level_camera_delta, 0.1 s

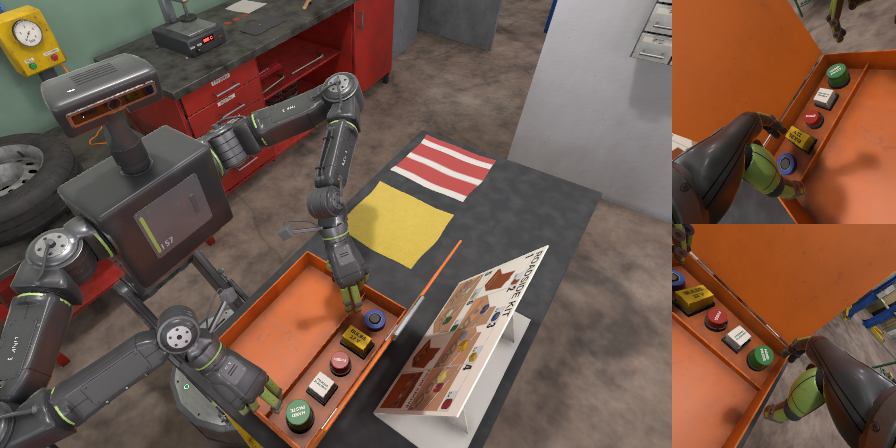R -199 796 299, -1 100 0, 88 1 -47, 78, tips 15 0 124, 24 93 125, 7 93 125, -10 40 66, -22 39 59. L -26 793 522, -1 100 1, -41 -1 91, 78, tips 15 0 124, 24 -94 125, 6 -94 125, -10 -40 66, -22 -39 59. Base. Camera 932, -4 73 68, 100 5 0

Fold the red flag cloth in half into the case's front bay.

R500499501500500500501t500500500i500500500m500500500l500500499 L503505508500482500499t500500500i500501500m500500500r500500499l500500500 B500500500
